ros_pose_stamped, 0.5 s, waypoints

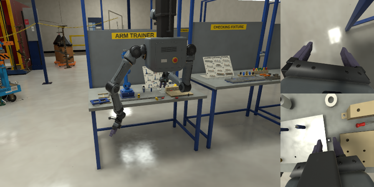R 462 -169 848, 33 9 -94, 6 -100 -7, 37. L 133 465 519, -8 46 -88, 87 -40 -28, 94. Base. Camera -1516 616 1456, 92 -24 -31, -26 -97 -2
right_pose: {position: {x: 0.4618, y: -0.1692, z: 0.8484}, orientation: {x: -0.985, y: -0.022, z: -0.169, w: 0.040}}
right_gripper: {position: 0.0375}
left_pose: {position: {x: 0.1334, y: 0.4652, z: 0.5188}, orientation: {x: -0.831, y: -0.502, z: -0.089, w: 0.224}}
left_gripper: {position: 0.0940}
base: {forward: 0.0000, left: 0.0000, turn_left: 0.000}

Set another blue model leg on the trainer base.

right_pose: {position: {x: 0.4623, y: -0.1689, z: 0.8478}, orientation: {x: -0.985, y: -0.022, z: -0.169, w: 0.040}}
left_pose: {position: {x: 0.1331, y: 0.4649, z: 0.5185}, orientation: {x: -0.831, y: -0.501, z: -0.089, w: 0.224}}
base: {forward: 0.0000, left: -0.0526, turn_left: 0.000}
